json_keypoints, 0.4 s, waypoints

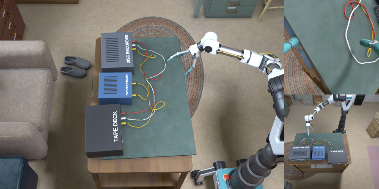R 370 -725 33, 59 -2 -81, 42 -84 33, 169, tips 0 -90 198, 70 40 201, -91 47 194. Base. Camera 773 503 1785, -7 -50 -86, -99 10 2
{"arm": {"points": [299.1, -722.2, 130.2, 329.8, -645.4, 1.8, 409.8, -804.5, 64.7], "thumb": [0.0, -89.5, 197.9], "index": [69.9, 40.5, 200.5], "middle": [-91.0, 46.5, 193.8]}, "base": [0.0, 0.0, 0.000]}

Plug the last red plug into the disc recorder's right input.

{"arm": {"points": [310.2, -718.2, 125.5, 352.4, -641.7, 5.0, 420.5, -794.4, 60.7], "thumb": [0.0, -84.4, 199.9], "index": [72.5, 42.1, 199.6], "middle": [-73.3, 41.6, 199.9]}, "base": [0.1, 0.0, 0.000]}
